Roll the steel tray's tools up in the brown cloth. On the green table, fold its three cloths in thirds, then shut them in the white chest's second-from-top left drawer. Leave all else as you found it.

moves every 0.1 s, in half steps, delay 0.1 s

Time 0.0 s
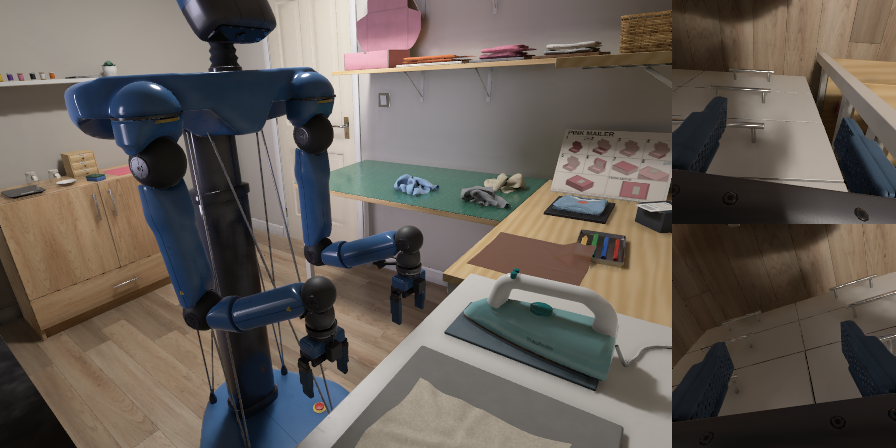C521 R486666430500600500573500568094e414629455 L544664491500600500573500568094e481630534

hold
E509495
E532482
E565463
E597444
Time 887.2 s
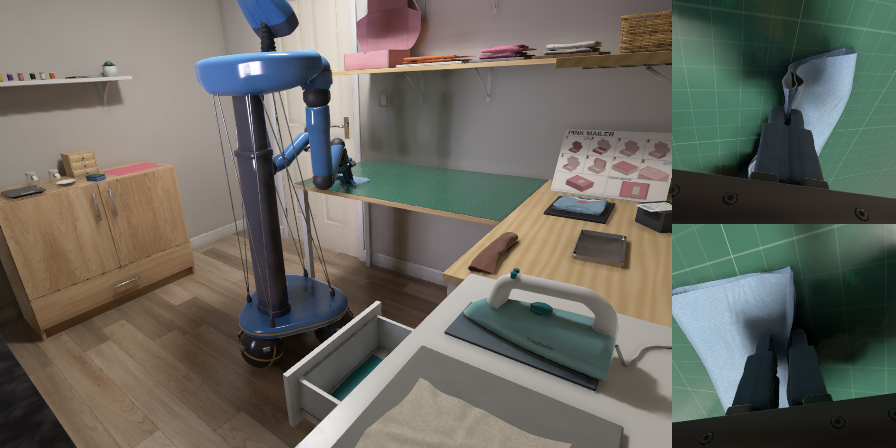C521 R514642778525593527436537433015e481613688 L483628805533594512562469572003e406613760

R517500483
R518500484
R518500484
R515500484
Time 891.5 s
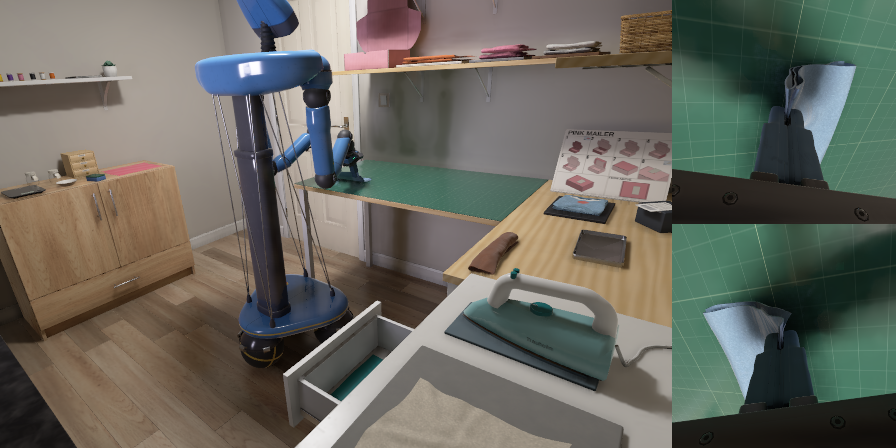C521 R521631775522594524437533430003e483613694 L482628807525594521561467572003e407612760

R505464509505496496500 L508474509507498499500
R505464509505496496500 L506474510507498499500
R505464506503498497500 L505474509507498499500
R505464506505498496500 L504474507507498499500
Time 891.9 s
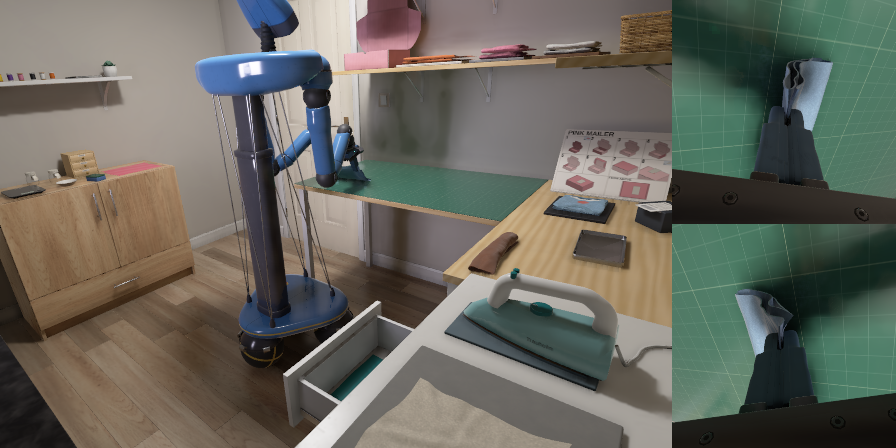C521 R523623776524593528439537429003e485612698 L484622809525593527560463571003e410612762

R504464507505498496500 L506472508507498499500
R503458510506498495500 L506464510509498498500
R503454510508500494500 L503456510509500495500
R503452510509500492500 L503452510509500492500
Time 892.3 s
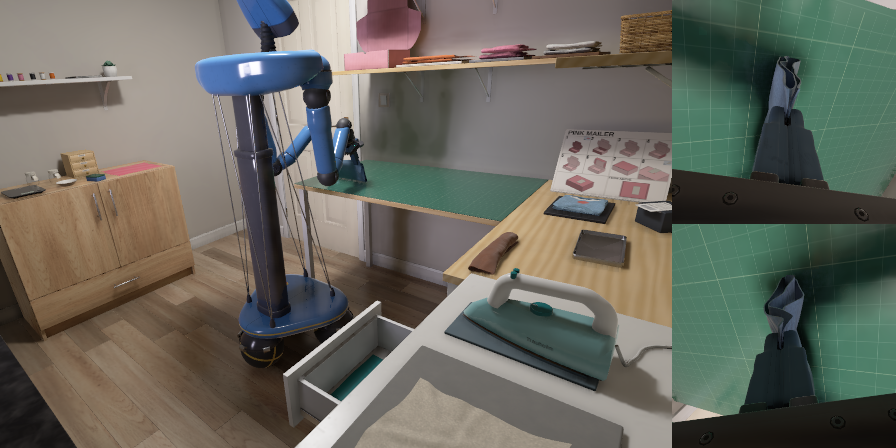C521 R523616778526591532441541430003e486612700 L485616811526591532559459570003e413612763

R503452510511500491500 L505450512511500491500
R503452510511500491500 L502450512509502492500
R503454510509502492500 L503454510508502494500
R502472506 L502472506506500495500
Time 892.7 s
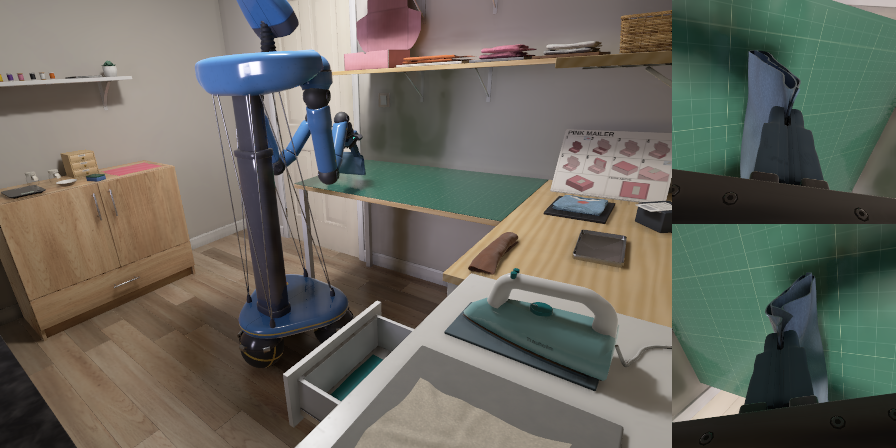C521 R524605780532587538444550434003e487611704 L485605813532587538556450566003e416611765

hold
R500498500
L500500500
hold
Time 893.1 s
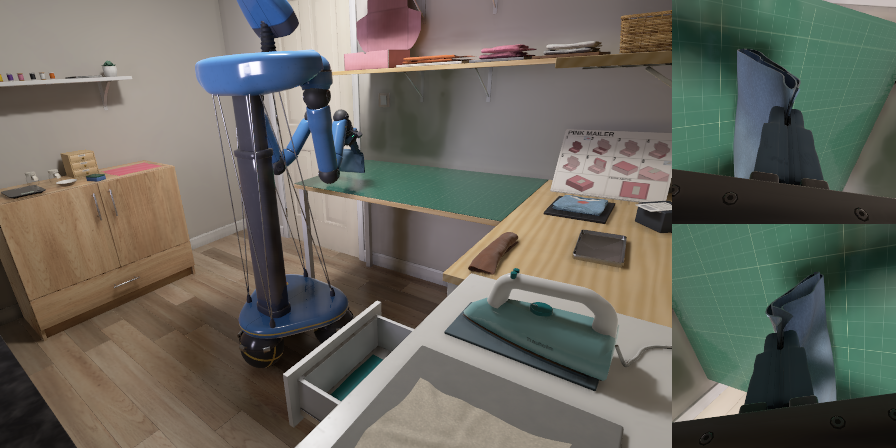C521 R524603781533586539444551435003e487610706 L486603813533586539555448565003e417610765

hold
hold
hold
hold
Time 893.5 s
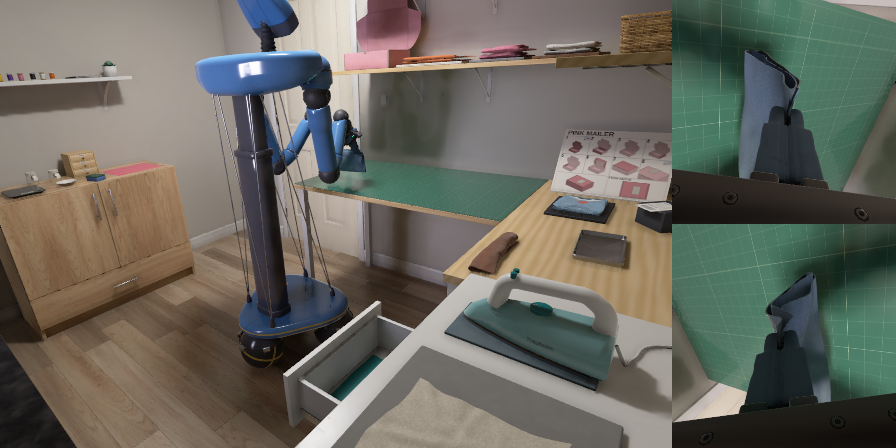C521 R524603781533586539444551435003e487610706 L486603814533586539555448565003e417610765

hold
hold
hold
hold
